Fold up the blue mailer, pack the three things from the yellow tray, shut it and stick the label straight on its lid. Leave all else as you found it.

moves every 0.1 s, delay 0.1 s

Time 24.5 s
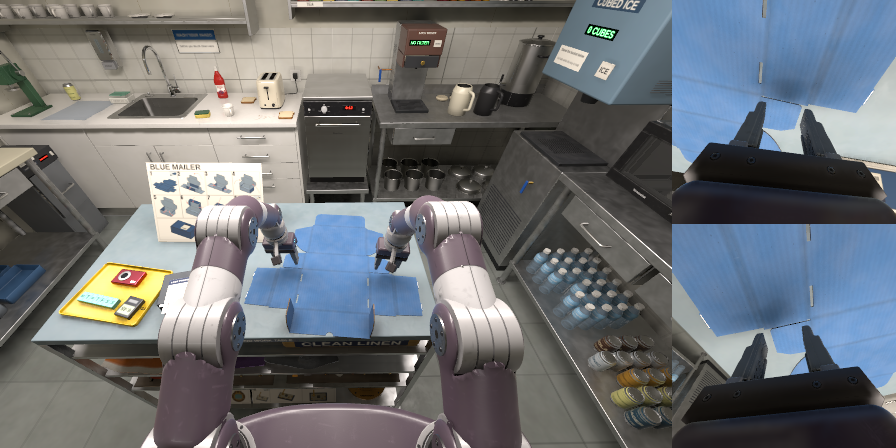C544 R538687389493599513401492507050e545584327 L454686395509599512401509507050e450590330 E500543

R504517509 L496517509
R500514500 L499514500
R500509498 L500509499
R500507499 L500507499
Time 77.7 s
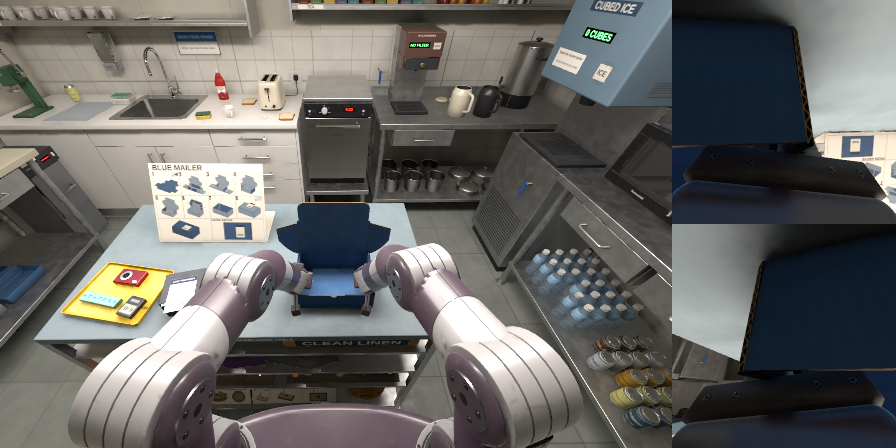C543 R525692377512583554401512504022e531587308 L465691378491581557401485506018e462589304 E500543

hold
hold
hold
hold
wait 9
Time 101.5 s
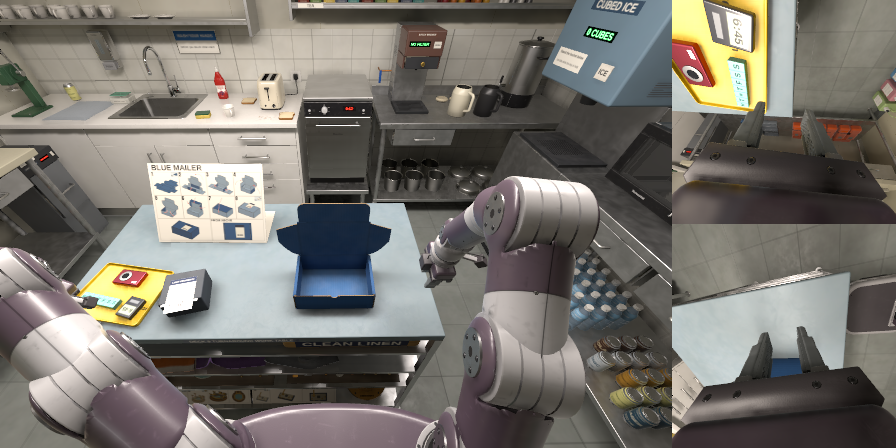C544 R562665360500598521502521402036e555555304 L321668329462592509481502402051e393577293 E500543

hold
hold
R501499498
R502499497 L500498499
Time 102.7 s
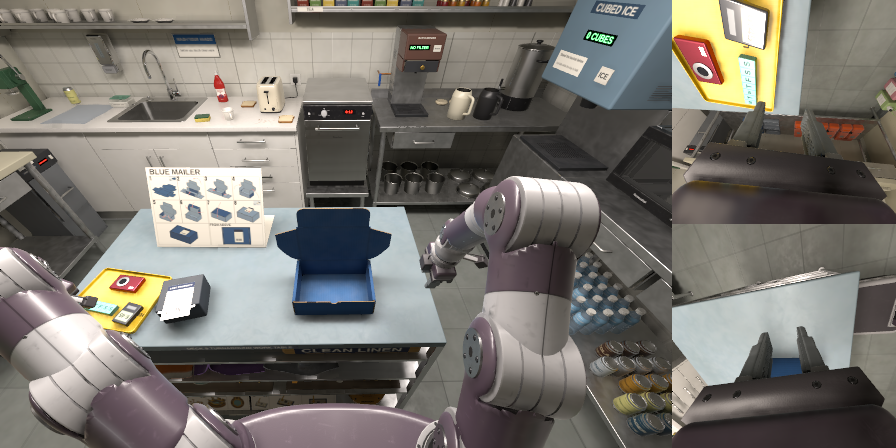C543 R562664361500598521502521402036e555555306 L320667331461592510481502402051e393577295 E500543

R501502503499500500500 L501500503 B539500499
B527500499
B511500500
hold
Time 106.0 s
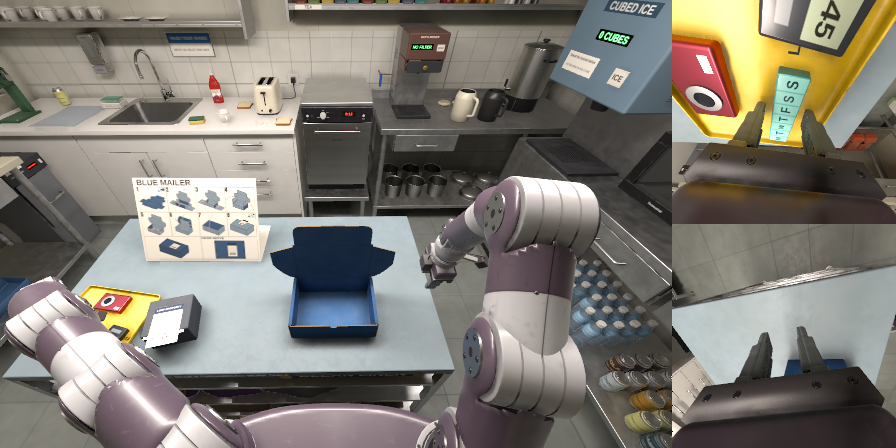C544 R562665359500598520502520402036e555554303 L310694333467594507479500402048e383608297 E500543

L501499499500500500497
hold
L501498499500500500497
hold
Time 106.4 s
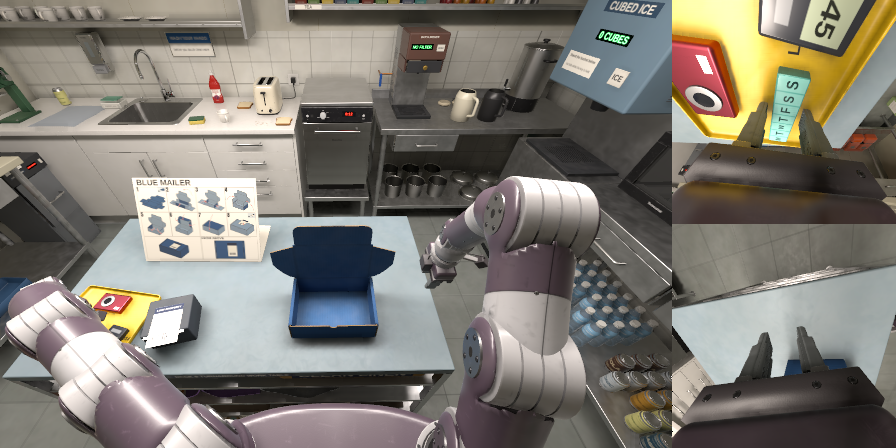C544 R562665359500598520502520402036e555554303 L310694333467594507479500402042e383609297 E500543

L501498499501500500497
hold
L501499499500500500497
hold
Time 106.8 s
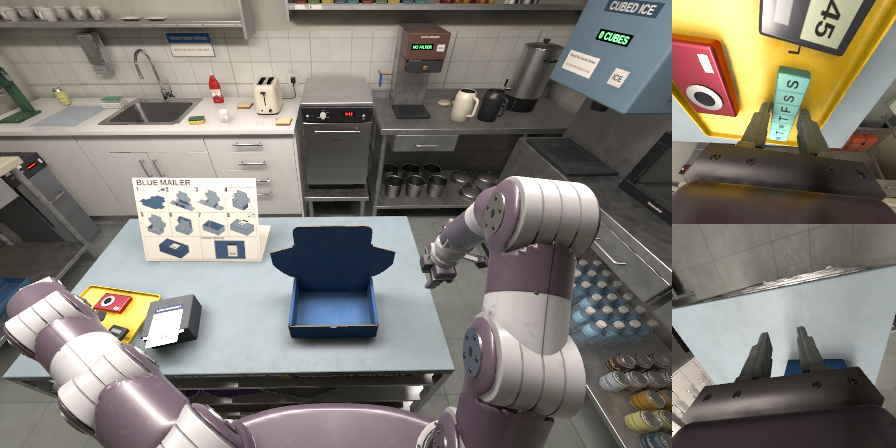C544 R562665359500598520502520402036e555554303 L310694333467594507479500402036e383609297 E500543

L501498499500500501497
L501498499
L501498499500500500497
hold
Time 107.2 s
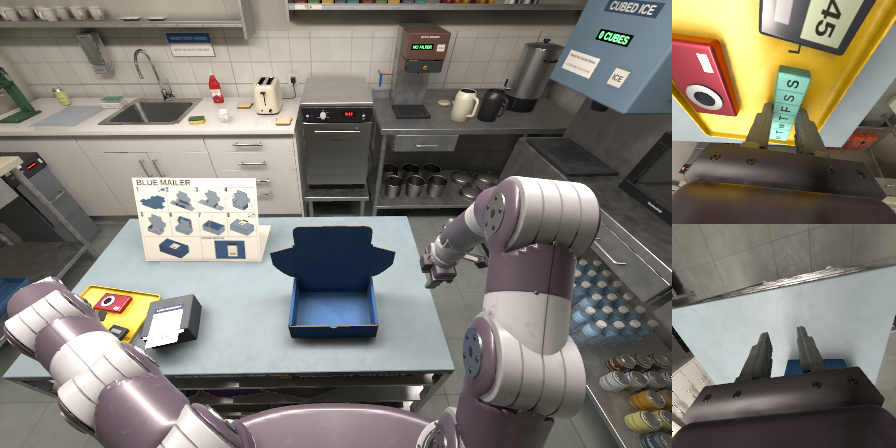C544 R562665359500598520502520402036e555554303 L310694333466594507479500402032e383608297 E500543

L501499499500500500497
hold
L502499499500500500497
L510486500500502500497
L522465501500504500497
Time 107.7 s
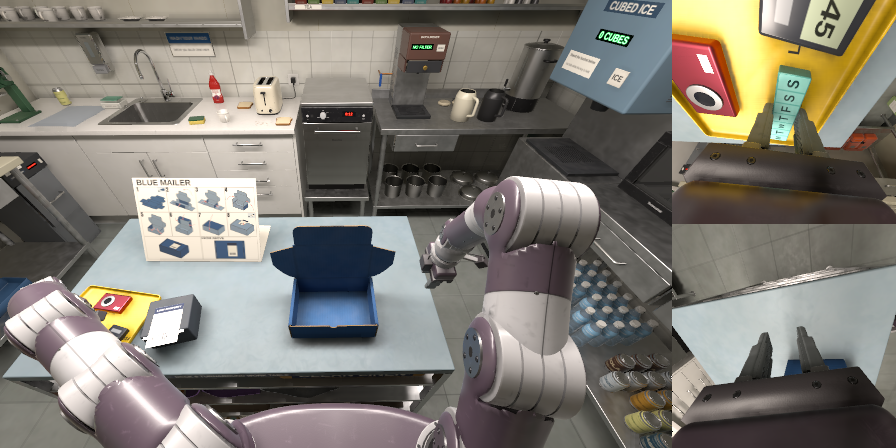C544 R562665359500598520502520402036e556554303 L312692333467594507478500402031e384605297 E500543

L534452502500506500500
L544452502500508500500
L552462500500510499500
L558474497500511499500
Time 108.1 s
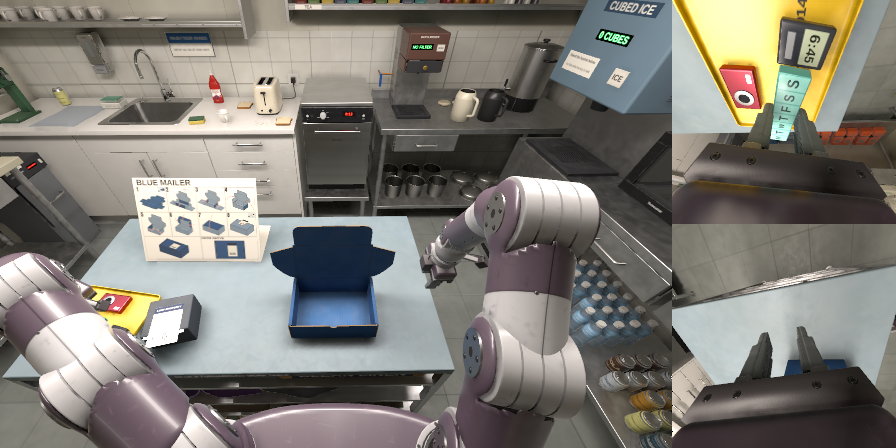C544 R562665359500598520502520402036e555555303 L329674335467594512467500406031e394578296 E500543

L561485494499511499500
L562492492499512499497
L563496491500512499500
L565497490500512499500
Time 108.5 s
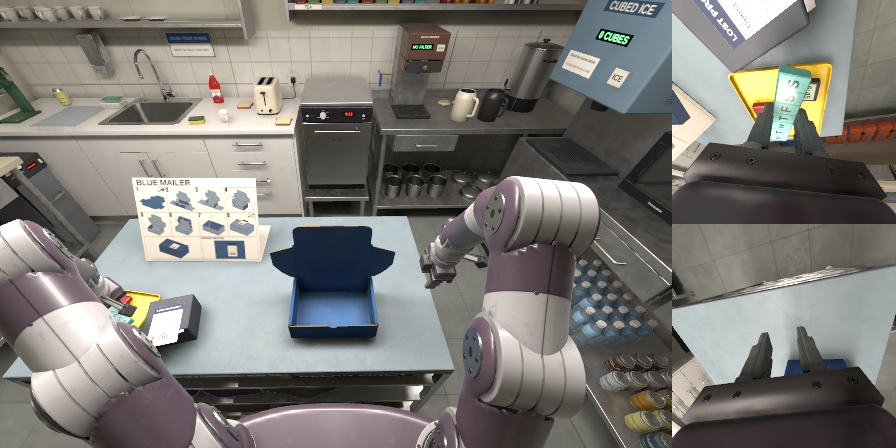C544 R562665359500598520502520402036e555554303 L355670332469594517451500413031e407562293 E500543

L565498490499512499500
L565498491499512499500
L566498491500512499500
L566499490500512499500
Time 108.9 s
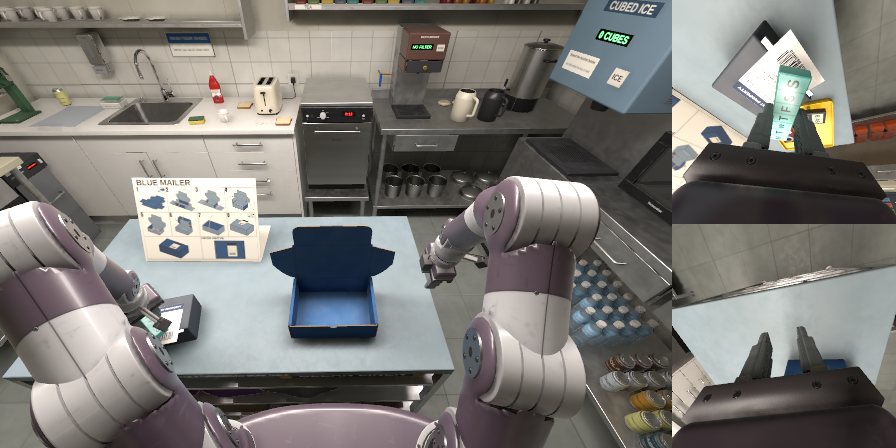C544 R562665359500598520502520402036e555554303 L382668329473594522436500423031e422555289 E500543

L567500490500513499500
L566500492500513499500
L566500497500512499500
L565500503500512499500e530500488
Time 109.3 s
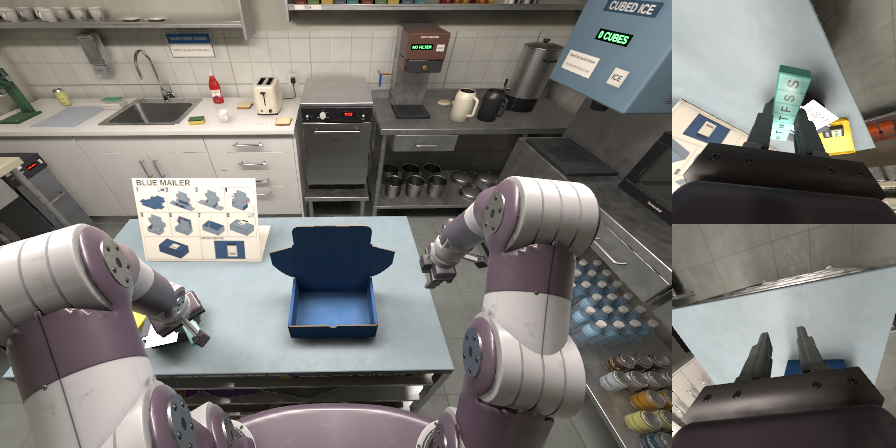C544 R562665359500598520502520402036e555555304 L410668327477594527423499436031e439555279 E500543

L565501509500513499500e524497499
L564501513500513498500
L563500515500512498500
L563500515500512498500e521500511
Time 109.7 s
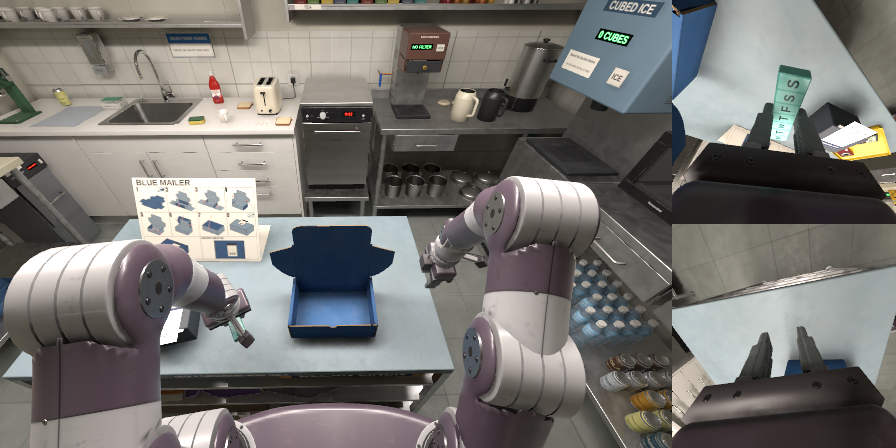C544 R562665359500598520502520402036e555554304 L437668332482594530413499450031e450554278 E500543

Re500499501 L563500514500512499500e522499515
L564500514500513499500
L563500515500513498500
L563499515500513498500
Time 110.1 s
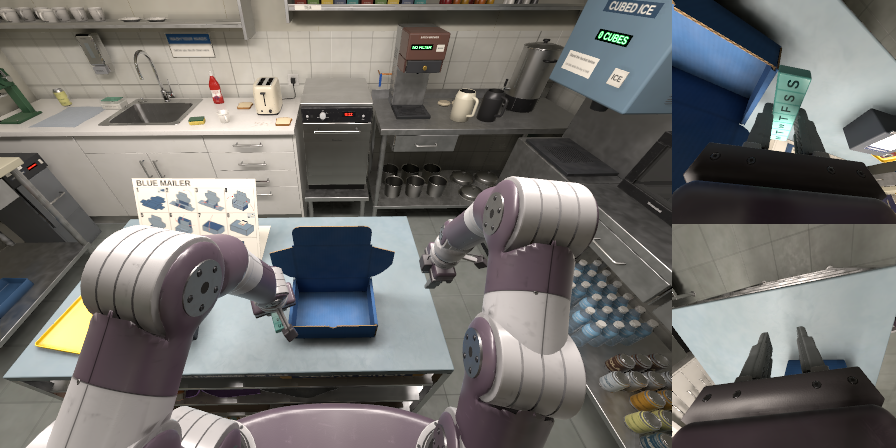C544 R562666360500598520502520402036e555555304 L463668339488594532406499467031e460555285 E500543

L563499515500512499500
L564499515500512499500
L564499515500513499500
L563499514500513499500
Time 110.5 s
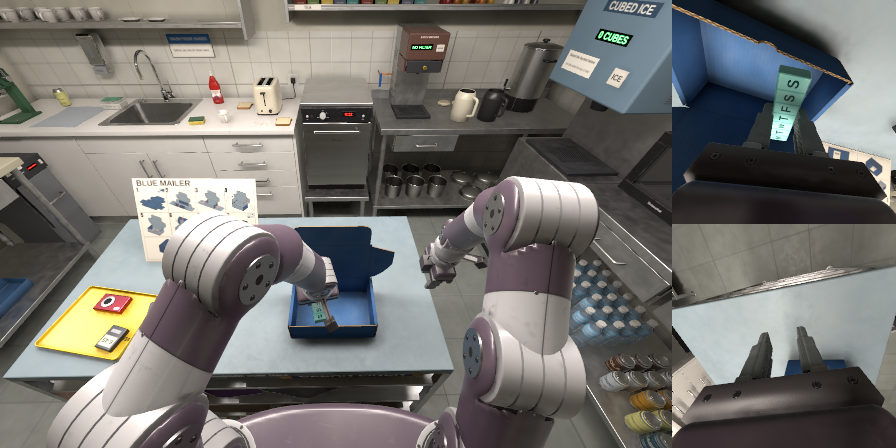C544 R562666359500598520502520402036e554555304 L490668346493594533401499484031e472558291 E500543

L556510512501511499500
L547526511501509498500
L531543507500506498500
L513554503500503499500
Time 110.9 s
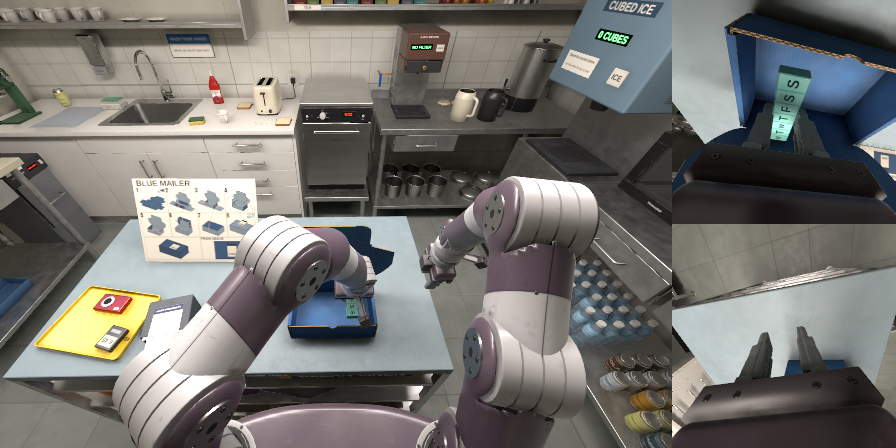C544 R562666359500598520502520402036e554555304 L510679351498594534400499496031e485569298 E500543

L503548500
L500530499
L499514499
L499506499
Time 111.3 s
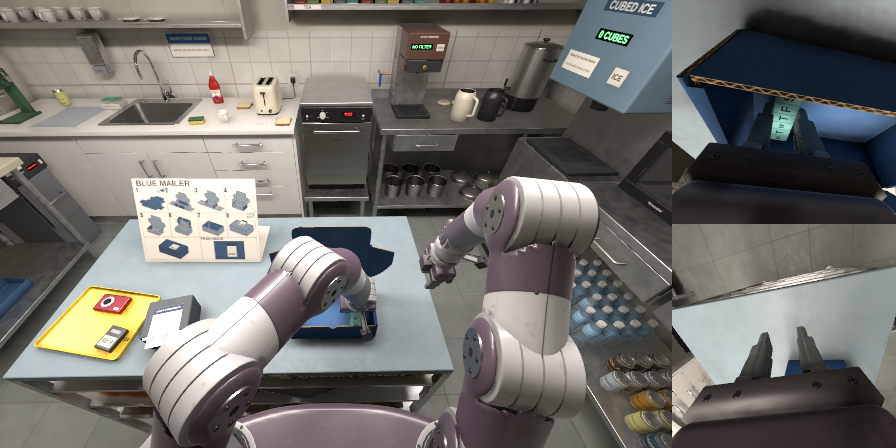C544 R562666359500598520502520402036e554555303 L511694351499594534400500497031e488581302 E500543

L499502499
hold
hold
L499499499
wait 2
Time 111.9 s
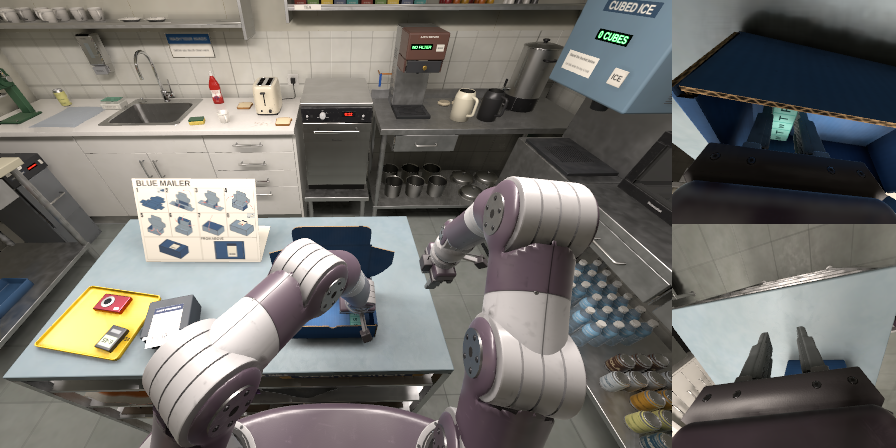C544 R562666359500598520502520402036e554555304 L511694351499594534400500498031e488581302 E500543

hold
L499499499500500500507
L499500499
hold
hold
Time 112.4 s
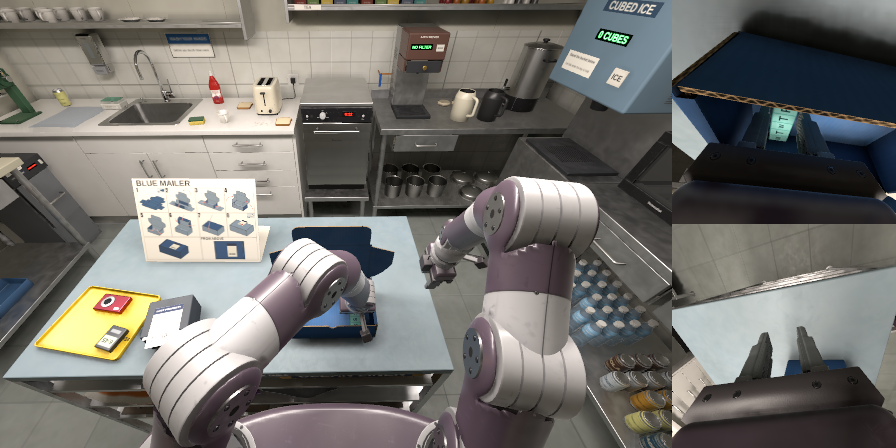C544 R562666359500598520502520402036e554555304 L511695351499594534400500498038e488581302 E500543

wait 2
L499495499
L499474499
L498451499
L486444499500497500500
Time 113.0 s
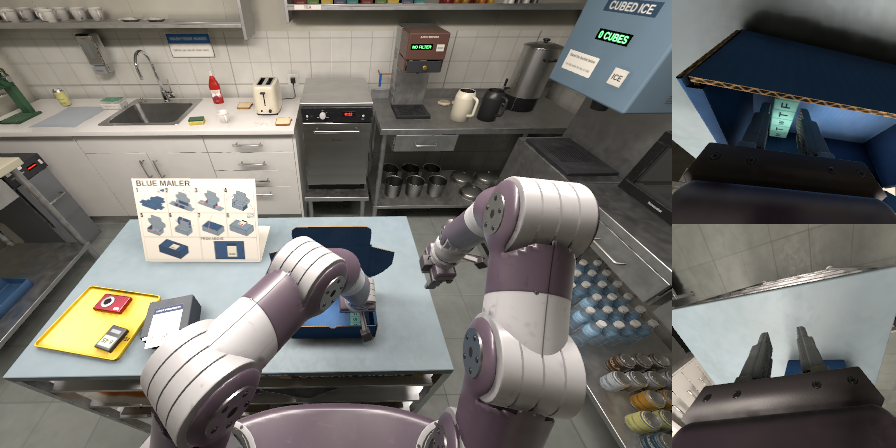C544 R562666359500598520502520402036e554555303 L511687351499594534400500498038e486573299 E500543

L471450499500494500500
L454468500500490500500
L442487501500487500500
L436497501500486501500
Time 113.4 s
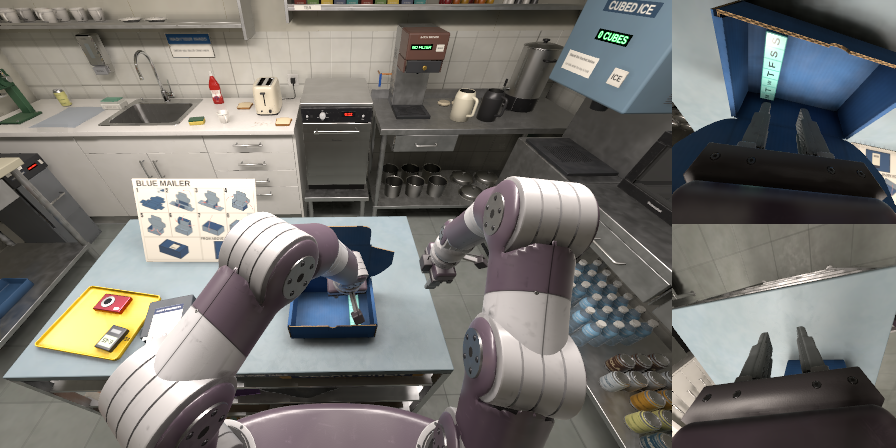C544 R562665359500598520502520402036e554555304 L497670352496594534401501487038e474561295 E500543

L435499501499485501500
L435499500500485501500
L435499500500486501500
L434499500500485501500
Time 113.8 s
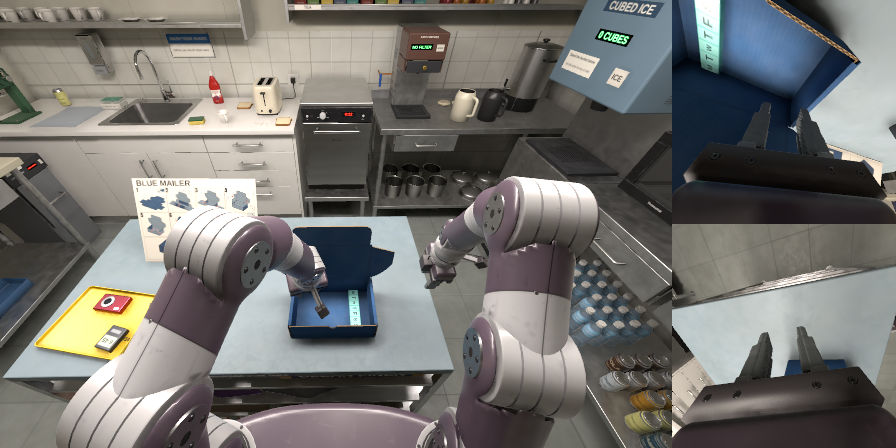C544 R562666359500598520502520402036e555555304 L469670352489594532406501466038e462559294 E500543

L435500500500485501500
L435499500500485501500
L435499500500485501500
L435499500500485501500
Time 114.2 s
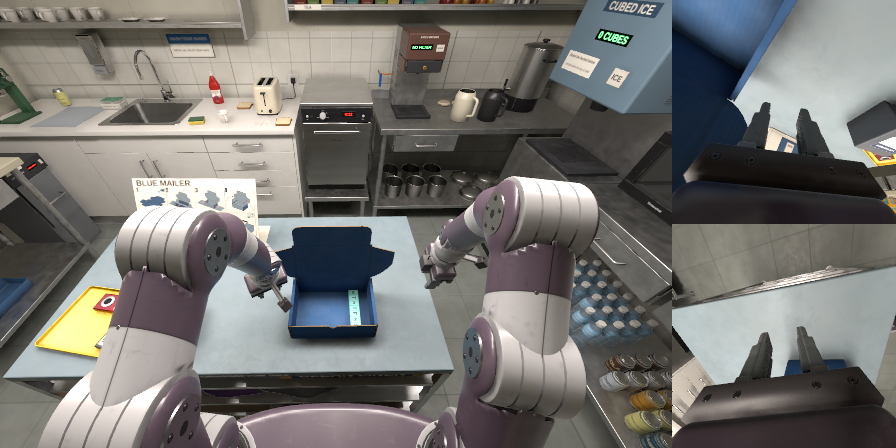C544 R562665359500598520502520402036e555555304 L442670352483594529415501447038e450558296 E500543

L434499499500485501500
Re500501500 L435498500500486501500e471501509
L435498500500486502500e470504509
L436499499500485502500e471507508
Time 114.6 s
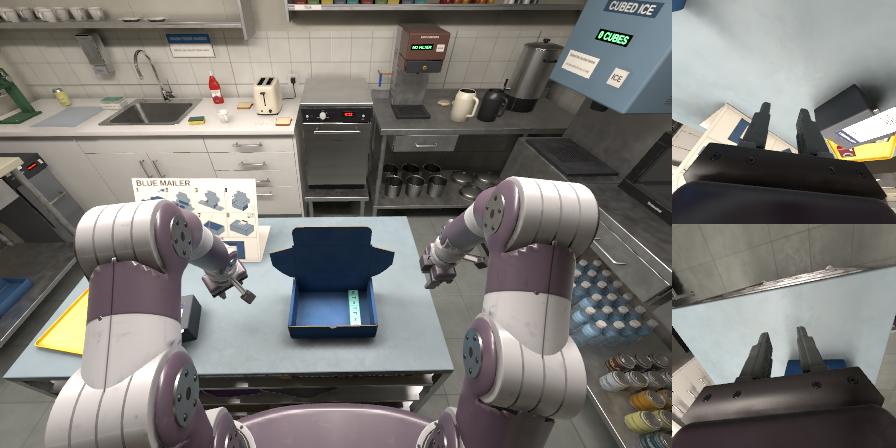C544 R562665359500598520502520402036e555555303 L415670353477594524428501430038e437559299 E500543

L435499499500485501500
L435498500500485501500
L436498499500485501500
L436498499500486501500
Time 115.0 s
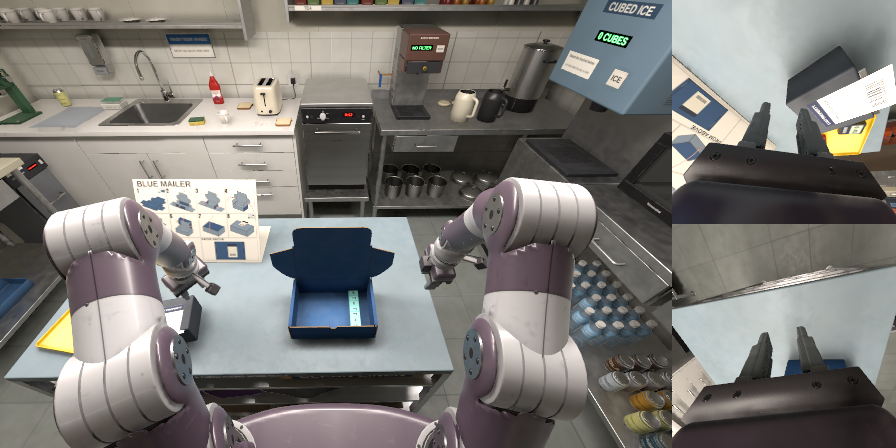C544 R562666359500598520502520402036e555555304 L388671353472594518445500416038e424564302 E500543

L436499499500486501500
L436499500500485501500
L436498500500485501500
L436498499501486501500
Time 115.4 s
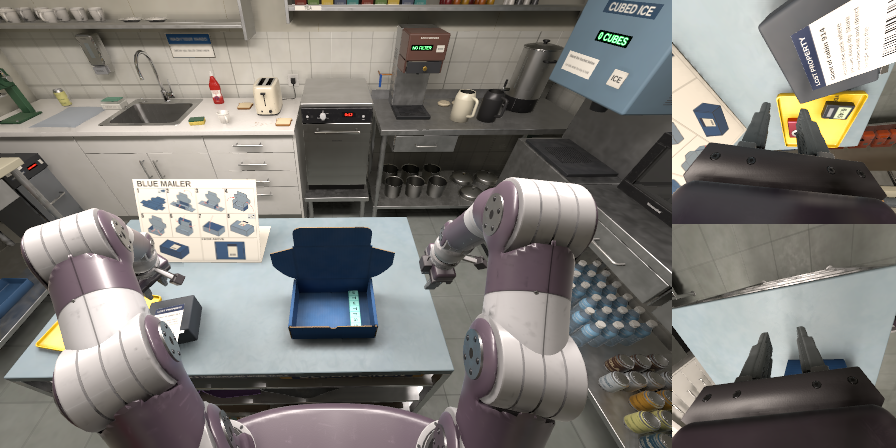C544 R562666359500598520502520402036e555555304 L361671353469594512464500407038e410573304 E500543

L437501499501486502500
L446512499500487502500
L458523498500490501500
L475519498500494501500
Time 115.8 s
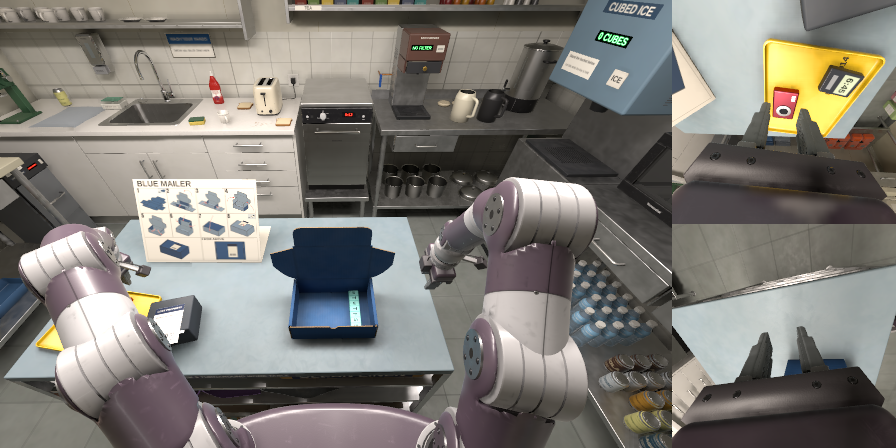C544 R562666359500598520502520402036e555555304 L336674353467594505483500401038e398589307 E500543

L491508499
hold
hold
L491511501501500501530
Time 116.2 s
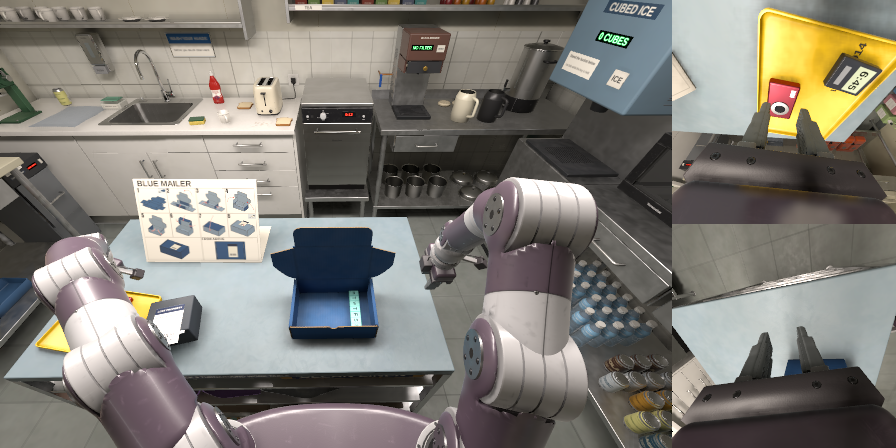C544 R562666359500598520502520402036e555555304 L332678352467594504486500401038e397593307 E500543

L481524503
L480528503500500500500
L484525502
L490520501
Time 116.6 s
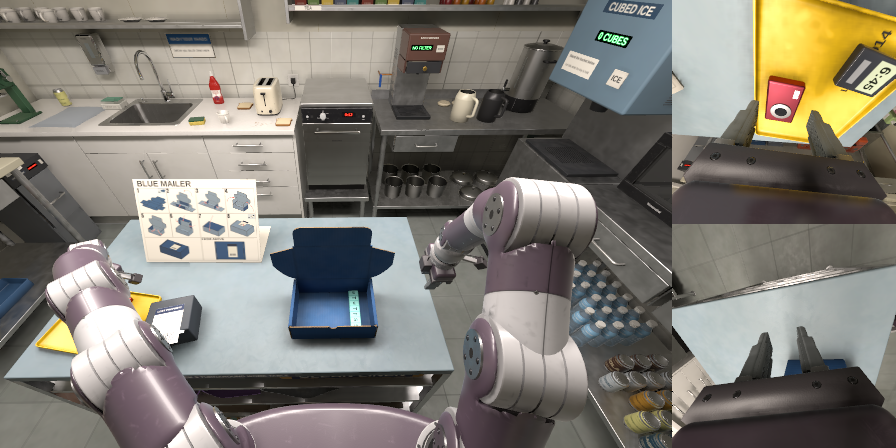C544 R562666359500598520502520402036e556555304 L325688354467594504487500401068e393609308 E500543

L494517500
L496512499
L497509499
hold
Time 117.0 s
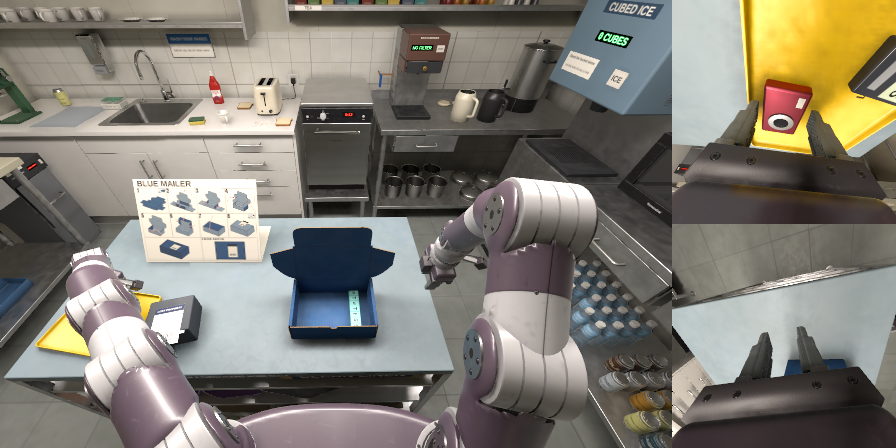C544 R562666359500598520502520402036e555555304 L322695354466594504487500401068e391619308 E500543

hold
L501498499
hold
L501498499500500500497
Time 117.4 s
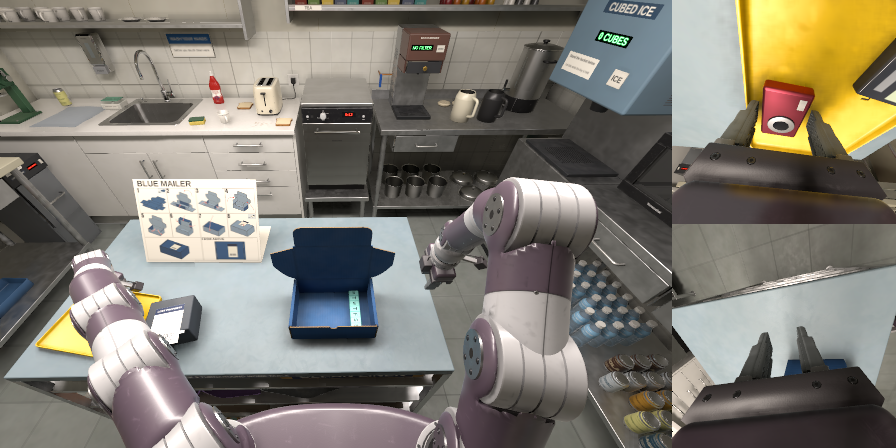C544 R562666359500598520502520402036e555555304 L322696354466594505486500401068e391620308 E500543

hold
L501499499500500500497
hold
L502499499500500500497
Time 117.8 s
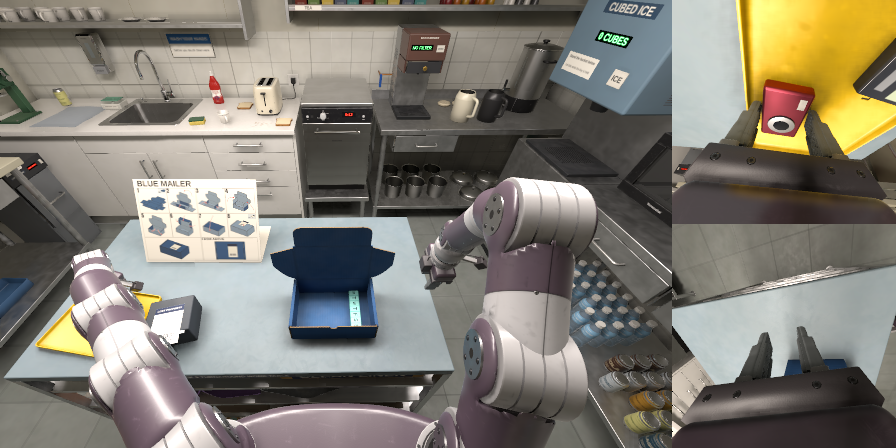C544 R562666359500598520502520402036e555555304 L322696354466594504486500401062e391621308 E500543

hold
L501498498500500500497
L501498498
L501498499501500501497
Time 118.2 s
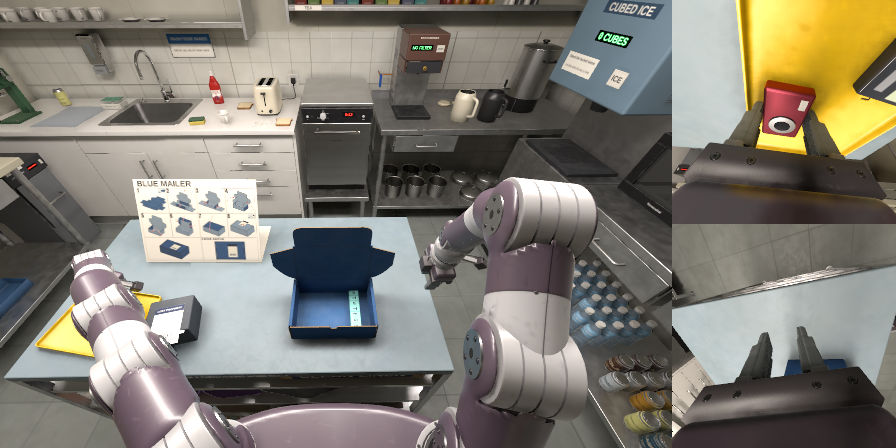C544 R562666359500598520502520402036e555555304 L322695354467594504486500401056e391621308 E500543

hold
L503494499500500500497
L508473499501501501500
L514449499502503502497
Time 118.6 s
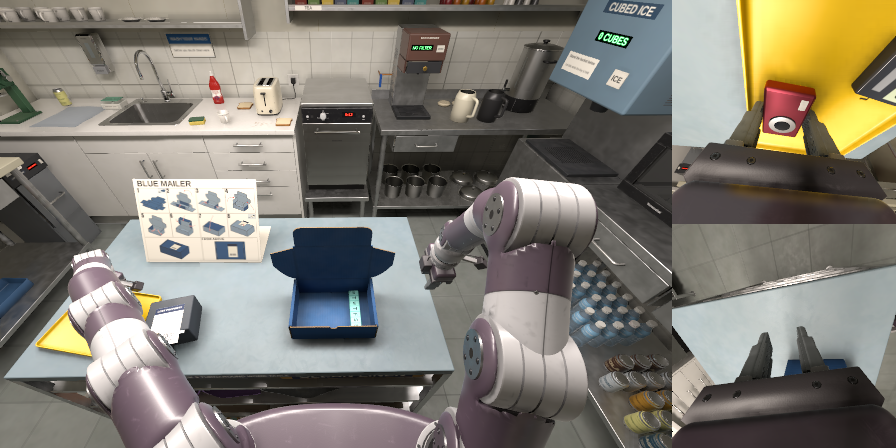C544 R562666359500598520502520402036e556555303 L323692354466594505486501401056e392612308 E500543

L525439498502506503500
L536445497502508503500
L549464497501511502500
L558482498500513500500
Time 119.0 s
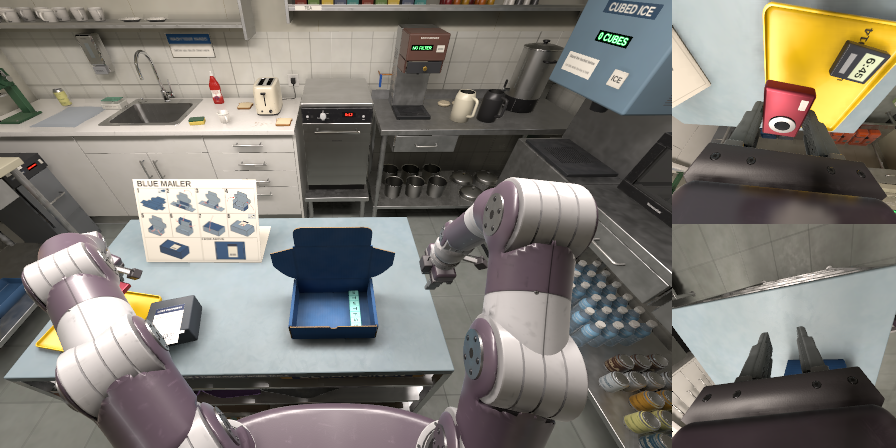C544 R562666359500598520502520402036e555555304 L337671354462592513474503403056e402582305 E500543

L564493499499515499500
L566497498499516499500
L567498497499516500500
L567498497499515500500
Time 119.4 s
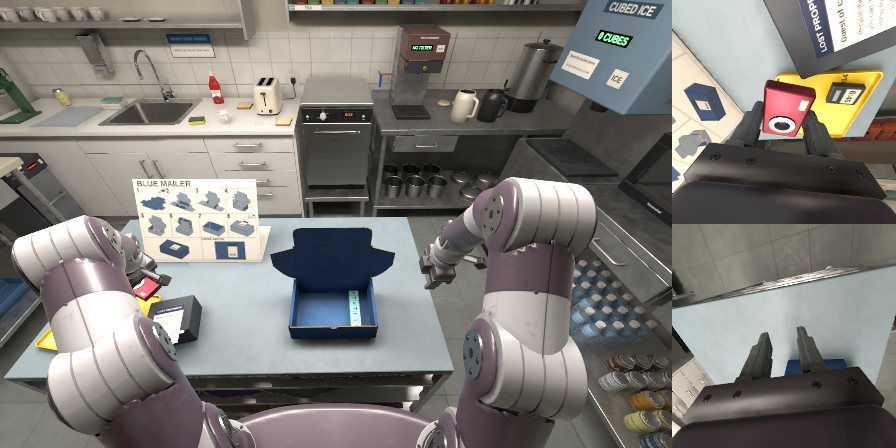C544 R562666359500598520502520402036e555555304 L365669354466592520453502412056e416568301 E500543

L566498498499515499500
L566499498498515499500
Re500501500 L566499498498516499500e529486497
L567499498499516499500
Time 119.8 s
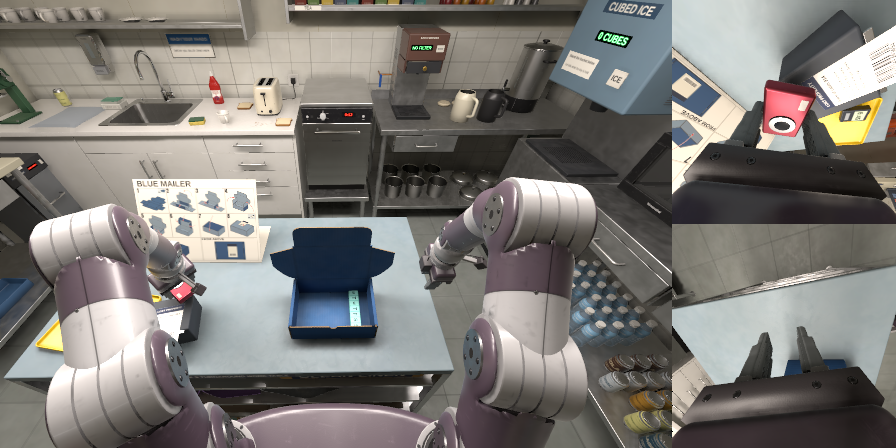C544 R562666359500598520502520402036e555555304 L392668353471592525434500425056e429561299 E500543

L566499497499515499500
L567500497499516499500
L567500497499516499500
L567499497499516499500
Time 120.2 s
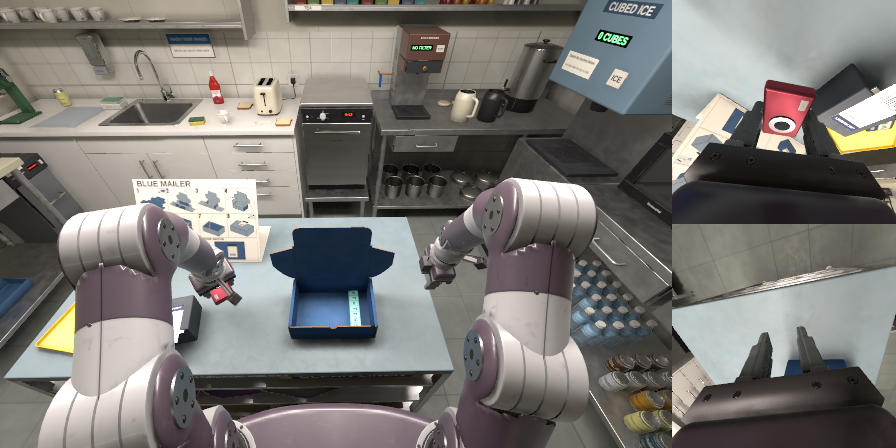C544 R562666359500598520502520402036e555555304 L421668353478593530419500442056e442559295 E500543

L566499497499516499500
L567500497499516499500
L566500497499516498500
L567499497499516498500
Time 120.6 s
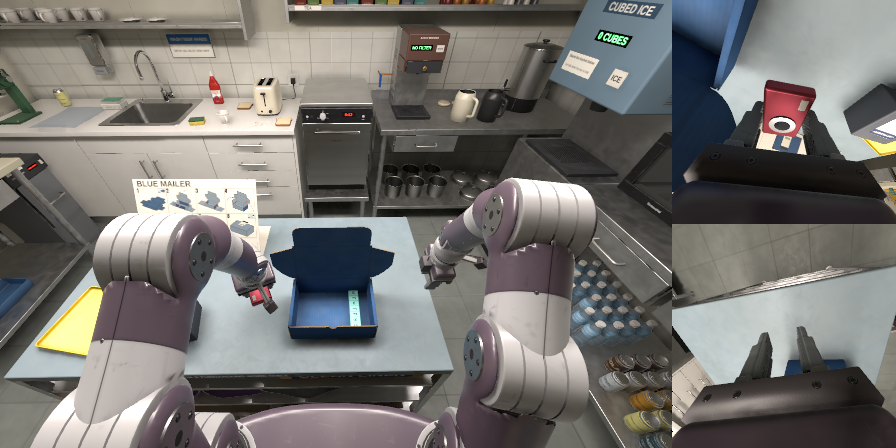C544 R562666359500598520502520402036e555555304 L449668352486593533408499462056e454558292 E500543

L566499497499515499500
L566499497500516499500
L567499497500516499500
Re500500499 L564503497499515499500e529503508
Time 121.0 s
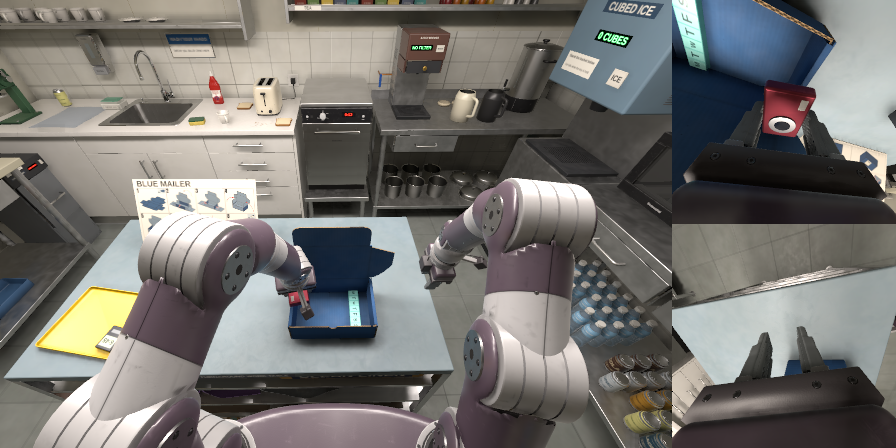C544 R562666359500598520502520402036e555555304 L477668352493593535401499484056e465559291 E500543

L554519497499513499500
L541537498499510499500
L522551499500506499500
L507556499
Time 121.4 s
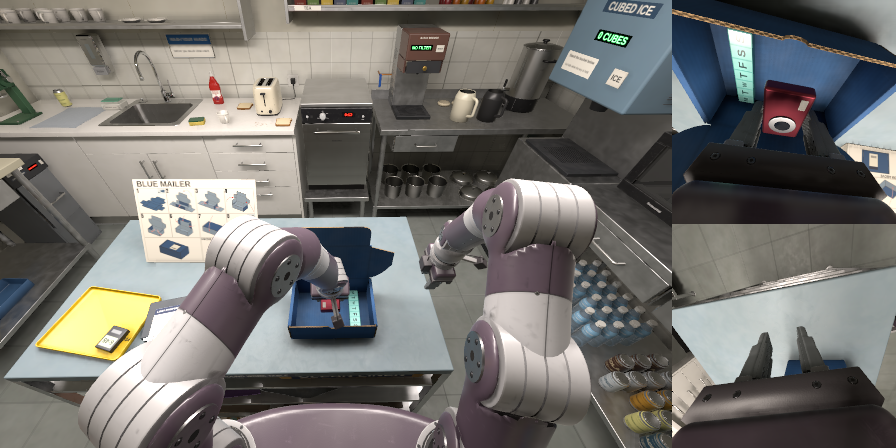C544 R562666359500598520502520402036e554555303 L494682351498594534400499498056e475570298 E500543

L500541498
L499520498
L502508499
L504505499
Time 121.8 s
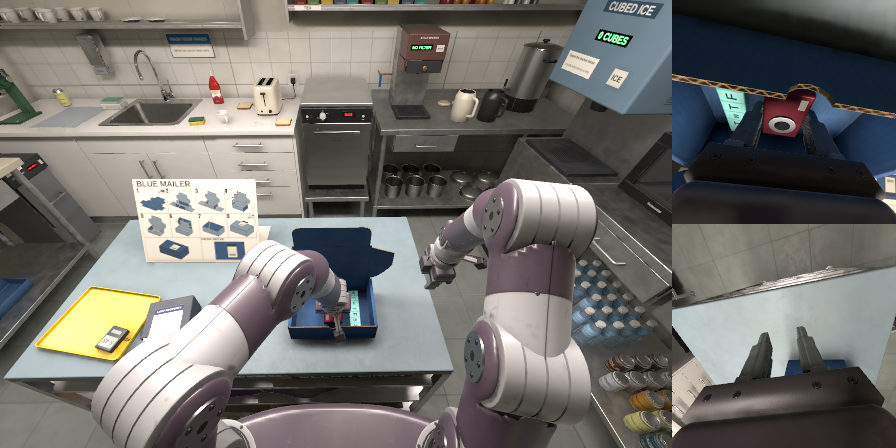C544 R562666359500598520502520402036e555555303 L495695351499594534400499498056e477581300 E500543

L505503500
L503501500
L501501499
hold
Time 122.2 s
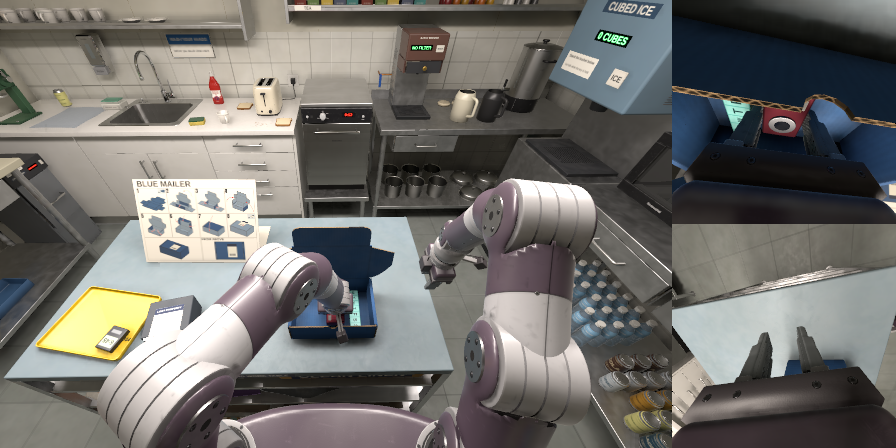C544 R562666359500598520502520402036e555556304 L496695351499594534400500498056e478582300 E500543

hold
L499499499
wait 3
L500499499500500500507
L500500499
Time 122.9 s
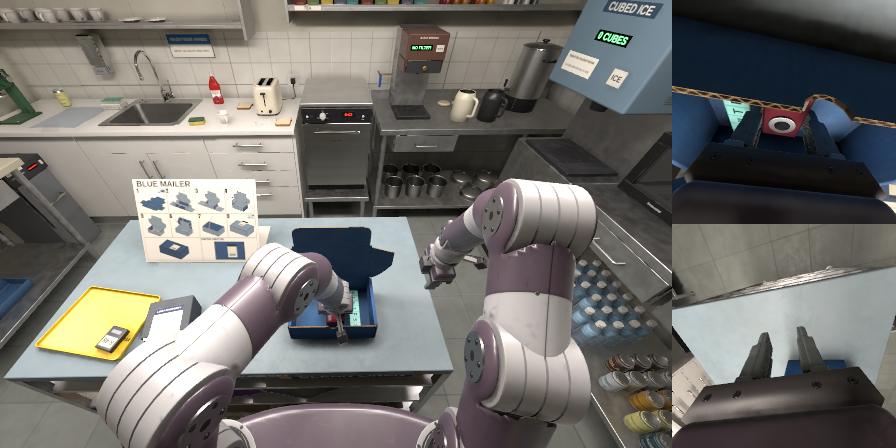C544 R562666359500598520502520402036e554555304 L496695351499594534400500498056e478581300 E500543

hold
hold
hold
L499498499
L499488499
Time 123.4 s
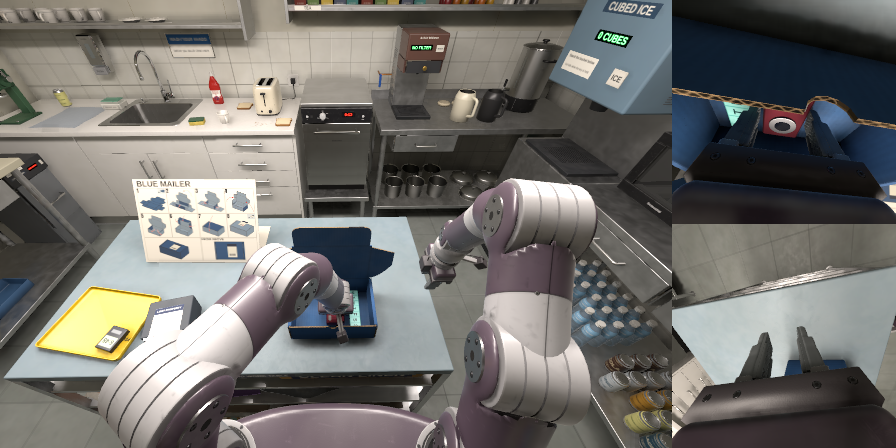C544 R562666359500598520502520402036e554555304 L496695351499594534400500498063e478582300 E500543

L499465499
L492450497
L477452494500501500500
L460463492498502502500
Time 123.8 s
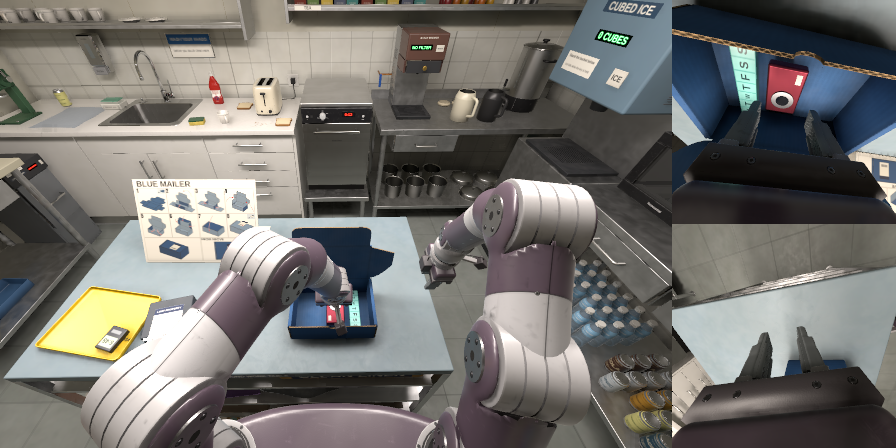C544 R562666359500598520502520402036e554555304 L492678350500594535400500499063e473566296 E500543

L446480490495502507500
L439493489492502510500
L437499489490502510500
L437500488489501509500
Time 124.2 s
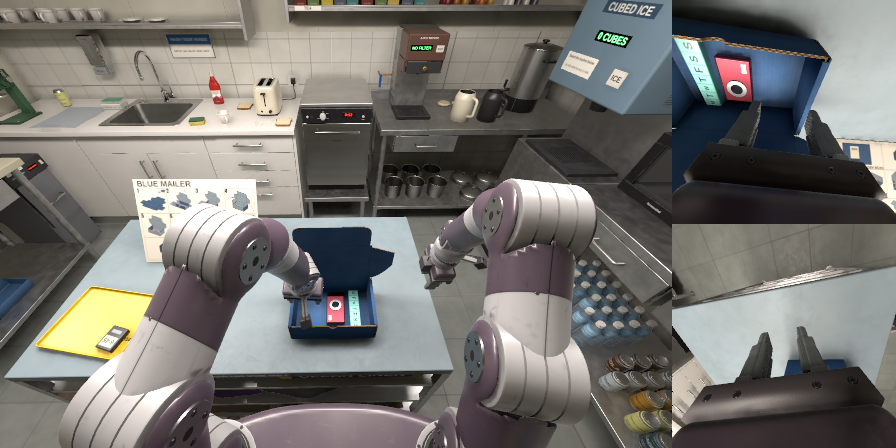C544 R562666359500598520502520402036e555556304 L468673346491596525401490503063e463558296 E500543

L437499488488499507500
L438499488488498505500
L439500488489497503500
L438500488490497501500
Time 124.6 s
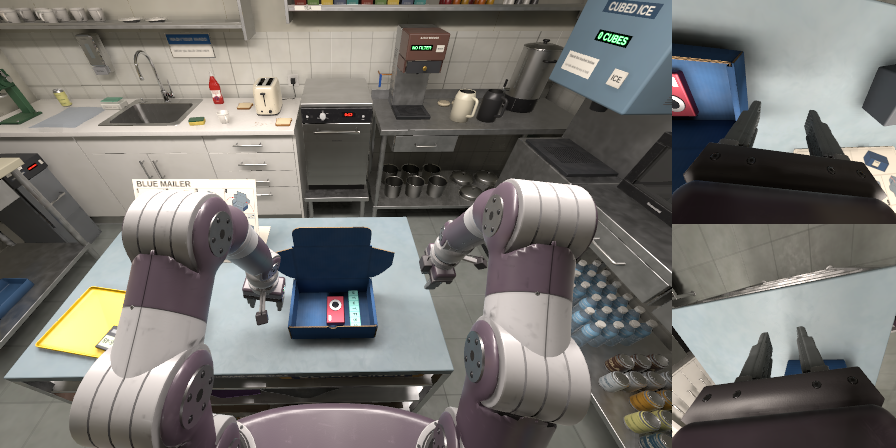C544 R562666359500598520502520402036e555555304 L442673341485598508401484504063e451556300 E500543

L438499488492496498500
L440499488493496497500
L441499488494497496500
L441499488496497495500
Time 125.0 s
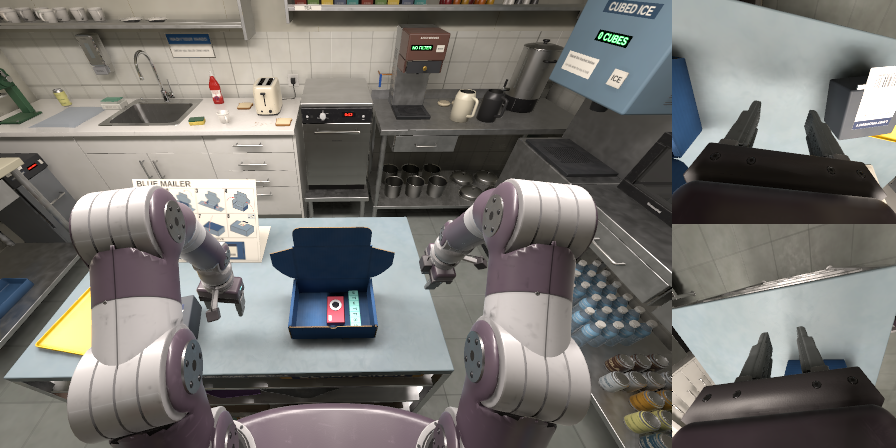C544 R562666359500598520502520402036e555555303 L417673337490599497400490500063e435557301 E500543

L441499489499497494500
L441499489501498494500
L441499489502500494500
L442500488504501494500
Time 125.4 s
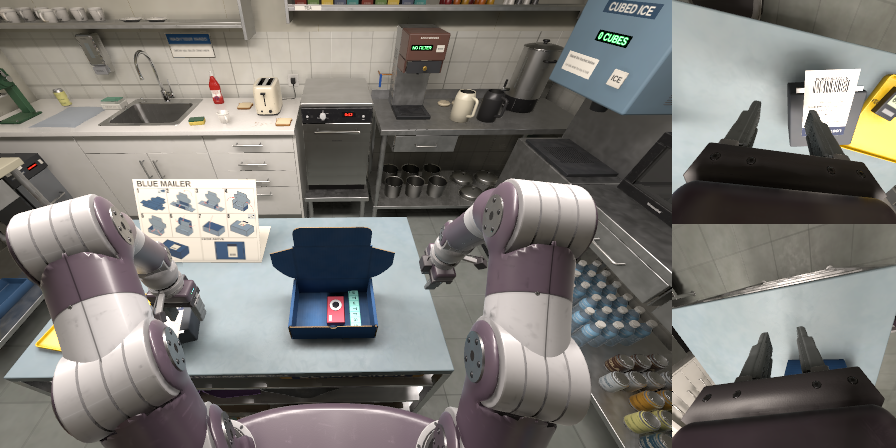C544 R562666359500598520502520402036e555555304 L392673332501600498400501498063e418561298 E500543

L442500488507502495500
L441499488508503497500
L441499488510504498500
L441499488512506499500
